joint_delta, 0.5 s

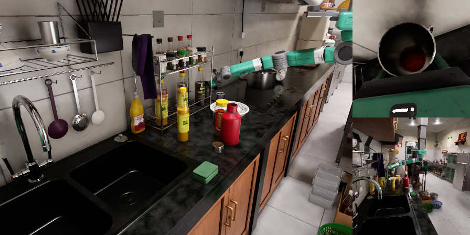R joints 26 78 -104 41 52 -39 -121, 805 -114 893, 68 -23 -70, -32 -95 0, 83. Torso joints 159. Base. Camera 201 1498 1416, 43 -81 -40, -88 -47 -1

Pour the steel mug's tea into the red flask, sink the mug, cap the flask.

R499500500499500500500490 B500500500
